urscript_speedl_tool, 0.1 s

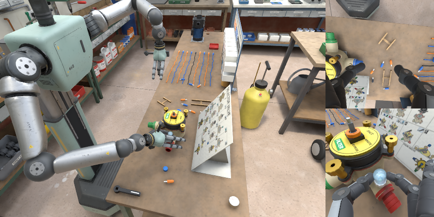R 0 744 647, 61 51 61, 71 -1 -71, 19, tips 0 -19 144, 23 91 139, 0 18 146, -23 87 141. L -37 572 1018, 0 100 0, 22 0 97, 57, tips 0 38 145, 23 -103 129, 0 -36 147, -23 -103 129. Base. Camera 857, -3 65 76, 100 5 0

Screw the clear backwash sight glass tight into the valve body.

speedl(in_tool([-0.005, 0.002, -0.008, -0.57, 0.04, 0.41]), a=5) # right
rq_move(245) # right
set_thumb([0.000, -0.018, 0.010]) # right
set_index([0.000, 0.000, 0.000]) # right
set_middle([0.000, 0.028, 0.010]) # right
set_ring([0.000, 0.000, 0.000]) # right
speedl(in_tool([0.000, 0.000, 0.000, 0.00, 0.00, 0.00]), a=5) # left
rq_move(139) # left
set_thumb([0.000, 0.000, 0.000]) # left
set_index([0.000, 0.000, 0.000]) # left
set_middle([0.000, 0.000, 0.000]) # left
set_ring([0.000, 0.000, 0.000]) # left
set_base([0.000, 0.000, 0.00])
